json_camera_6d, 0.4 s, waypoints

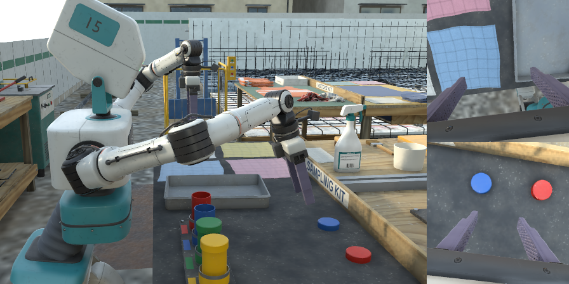R 242 137 1219, 30 92 26, 12 24 -96, 79. L -77 -75 1652, 0 97 24, 12 24 -96, 128. Base. Camera 558, 0 -97 -24
{"right": {"position": [0.242, 0.137, 1.219], "rotation": [0.945, -0.324, 0.039, 0.121, 0.238, -0.964], "gripper": 0.079}, "left": {"position": [-0.077, -0.075, 1.652], "rotation": [0.993, -0.028, 0.116, 0.120, 0.242, -0.963], "gripper": 0.128}, "base": [0.000, 0.000, 0.000]}

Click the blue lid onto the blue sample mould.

{"right": {"position": [0.323, 0.191, 1.304], "rotation": [0.934, -0.357, 0.029, 0.122, 0.241, -0.963], "gripper": 0.079}, "left": {"position": [-0.077, -0.075, 1.653], "rotation": [0.993, -0.027, 0.116, 0.120, 0.241, -0.963], "gripper": 0.128}, "base": [0.000, 0.000, 0.000]}
